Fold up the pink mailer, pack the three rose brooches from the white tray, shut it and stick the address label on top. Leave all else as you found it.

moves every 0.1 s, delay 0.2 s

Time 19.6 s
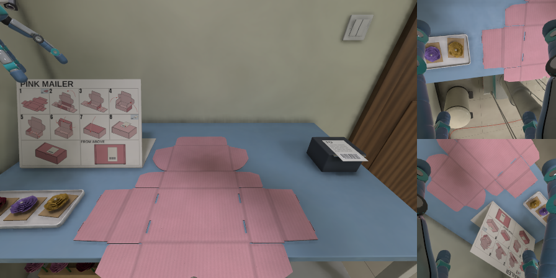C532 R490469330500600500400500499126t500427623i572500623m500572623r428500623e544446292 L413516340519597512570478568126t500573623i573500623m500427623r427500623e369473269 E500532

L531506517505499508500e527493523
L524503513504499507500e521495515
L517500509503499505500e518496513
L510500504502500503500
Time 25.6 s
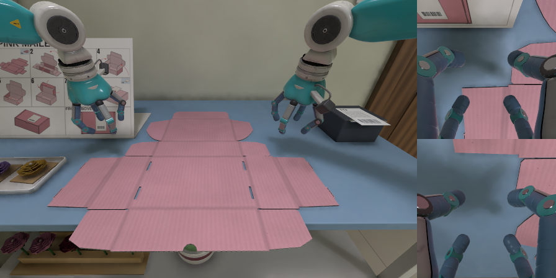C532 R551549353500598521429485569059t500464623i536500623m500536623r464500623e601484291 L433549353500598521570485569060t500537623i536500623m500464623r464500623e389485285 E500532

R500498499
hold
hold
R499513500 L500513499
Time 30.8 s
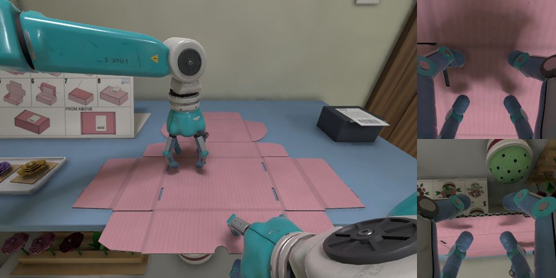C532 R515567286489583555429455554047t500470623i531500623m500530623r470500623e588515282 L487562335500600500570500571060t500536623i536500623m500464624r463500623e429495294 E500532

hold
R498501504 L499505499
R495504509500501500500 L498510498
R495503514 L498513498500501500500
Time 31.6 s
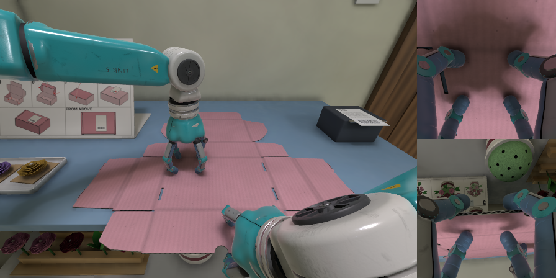C532 R514569291490583555430455555048t500469623i531500623m500530623r469500623e588514283 L487566335500600500571500571060t500536623i537500623m500464623r464500623e429497294 E500532

R499477507498500500500t500497499i504500500m500504500r496500500e501486509 Li499500500
R499475510498500501500t500498499i504500500m500504500r496500500e502483510
R500474514498500500500t500498499i505500500m500505500r496500500 Lm500499500
R500475518498500500500t500497500i506500500m500505500r496500500 L498508498
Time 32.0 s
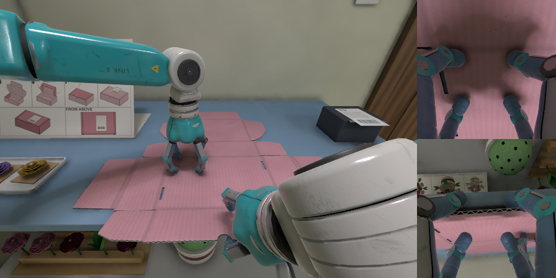C532 R514562294490584554430456556054t500465624i533500623m500532623r467500623e588510285 L487566335500600500570500571059t500536623i537500623m500464623r464500622e429497294 E500532

R500477522497500500500t500497500i505500500 Lr499500502
R499481526i502500499 Lm500499501
R499485529498500500500
R500491531497500501500m500497499r502500499 Li498500500r498500502
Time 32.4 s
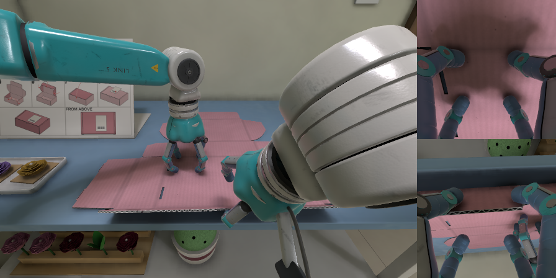C532 R514553301490585551430458557064t500460623i542500624m500537623r463500623e590503289 L487566335501600500570500571060t500536623i537500623m500464622r464500622e429497294 E500532

R501496531t500510498i488500498m500488497r512500497 Lm500499501
R500503530498500500500t500517496i478500495m500479494r521500494
R500508529498500500500t500511498i486500498m500489498r511500498 Lr497500502
R500513526498500500500t500506500m500500501r500500501 Lm500499501
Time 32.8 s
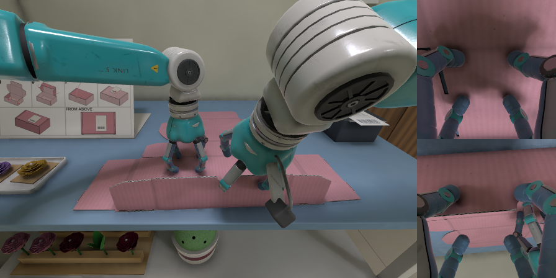C532 R514550312489587548430459558064t500458623i543500623m500535622r465500622e592498291 L487566335501600500570499571059t500536623i537500623m500464623r465500623e429497294 E500532

R501517522498500500500t500495502i509500503m500515504r485500504e497501501
R501518517498500500500t500493502i510500503m500515503r485500503 Lr496500502
R501521514t500491503
R502523511499500500500t500490503 Lm500498501r494500502
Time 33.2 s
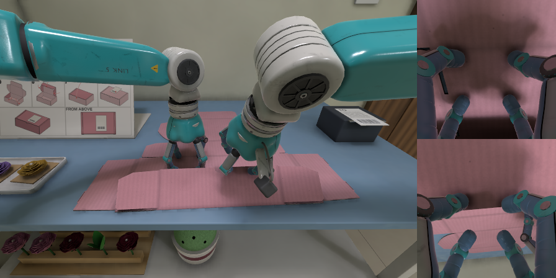C532 R514554322489589544430462560046t500468621i530500621m500528622r473500622e591497291 L487566335501600500570499571059t500536623i536500623m500464623r466500623e429497294 E500532

R502524509499500500500t500489504m500502500 Li501500500r493500502
R503524509t500488504i503500501 Lm500497501r491500502
R500501503500500500500t500487505 L500501503499500500500
Rt500486505 Lm500496501r490500502
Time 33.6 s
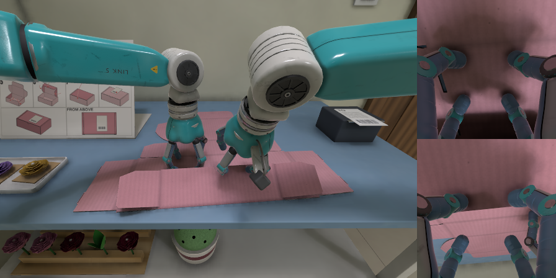C531 R513556326490590542430464561058t500467620i536500622m500538623r462500623e589497293 L487566335501600501570499571058t500536623i535500623m500465623r467500623e429498295 E500532

Rt500486504 Lm500496501r490500502
Lm500498501
Rt500494501i499500500 Lr493500501
hold
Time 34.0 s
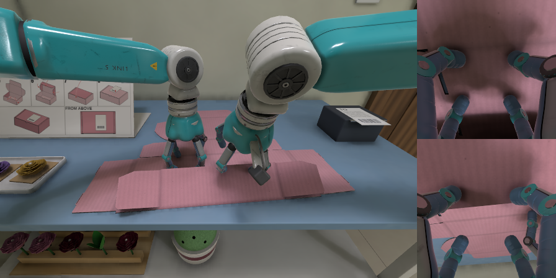C532 R513554325491591541429465562066t500459624i539500624m500538623r462500623e589496292 L487565335501600499570500571060t500536623i536500623m500463624r463500624e429497294 E500532

R502506501t500497500 Lr494500500
Rt500498500 Lm500500499
Rt500499500
Rt500499500 Lr497500500
R503507500t500504499i494500499m500495500r505500500 L500504499m500501500r498500500
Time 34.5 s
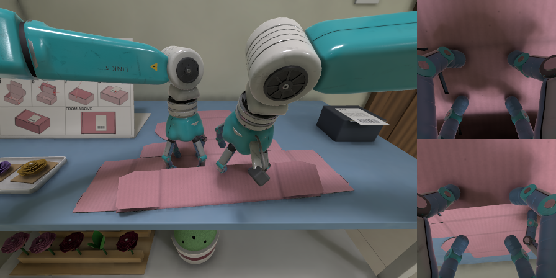C532 R513554325491591541429465562068t500457624i538500624m500538623r462500623e589496292 L487566335501600500570500571061t500536623i536500623m500462623r460500623e429497294 E500532

R504512497502500502500t500505499 L500508498501501501500
R505512492503500503500t500505500m500495500r505500500 L499511498r499500501
R503502484501499502500t500504500i495500500m500495500r505500500 L499512498
R497494477497499501500t500503501i496500500m500495500r505500500 Lt500504500i505500500m500497500r495500501
R487493473490500501500t500504501i496500501m500495500r505500500 Lt500505500
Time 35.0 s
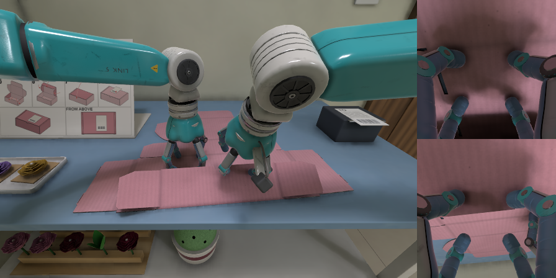C532 R514556324490590543430463561056t500465622i534500623m500534623r466500623e591498291 L487566336501600500571499571061t500536623i536500623m500462623r461500622e429497294 E500532

R483499470485500501500i496500500m500495500r505500500 Lt500506500i506500501m500497501
R489507469481501500500t500505500i496500500m500495500r505500500 Lt500507500i507500501m500496501r495500502
R497512472483501500500t500505500i501500500m500495500r505500500 L498508498501502500500t500506501i508500502m500496502
R500509485490500500500t500505500m500495500r505500500 L497500499501508498500m500495502r494500503
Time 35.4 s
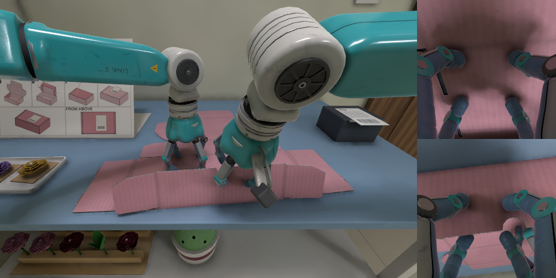C532 R510554312489594532430470565047t500469623i529500623m500529623r471500623e588499291 L487566335501600500571499570063t500538623i537500622m500462622r461500622e429497294 E500532

R500505496t500505500m500495500r505500500 L493489502503516495500t500499500i508500501
R499501500t500505500m500495500r505500500 L486474507505525490500t500497500i506500501
Rt500505500m500495500r505500500 L479463512507532487500i499500500m500499500r502500499
Rt500505500m500495500r505500500 L469462516510537486500t500498500i496500499m500502499r504500498
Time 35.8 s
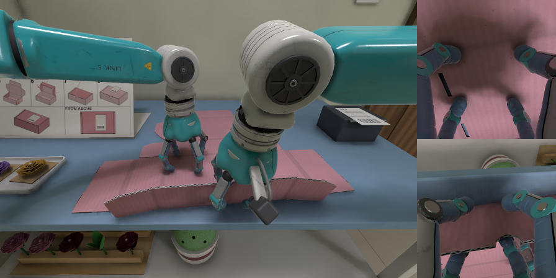C532 R509558304489598516430481569036t500475623i530500623m500523623r477500623e587502290 L485564335505600502579495562072t500544623i543500624m500458624r456500625e425496293 E500532

Rt500505500m500495500r505500500 L461465519513538486500t500495500i494500499m500507499
Rt500505500m500495500r505500500 L457466520515538486500t500495500i489500499m500510499r510500499
Rt500505500m500495500r505500500 L458469518517538485500t500495500i495500500m500505500r505500500
Rt500505500m500495500r505500500 L461477515517536484500t500495500i495500500m500505500r505500500
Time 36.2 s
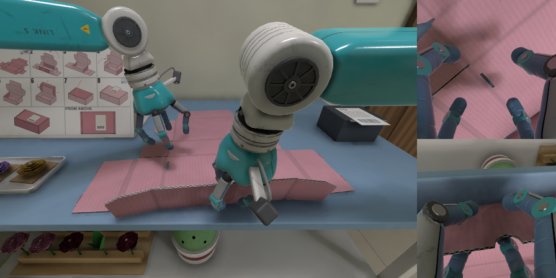C532 R509558304489598516430481569024t500481623i530500623m500518623r482500623e587502290 L474549342527596508595472513067t500540623i541500623m500460623r459500623e404490291 E500532

Rt500505500m500494500r506500500 L463485513517534484500t500495500i496500500m500503500r505500500
Rt500505500m500494500r506500500 L467492510517530483500t500495499i492500499m500508499r508500499
R501497499500500501500t500505500m500494500r506500500 L471497506515526483500t500499500i499500500m500501500r501500500
R502492499500500503500t500505500m500494499r506500499e506495500 L479500503512519487500i499500500r501500500
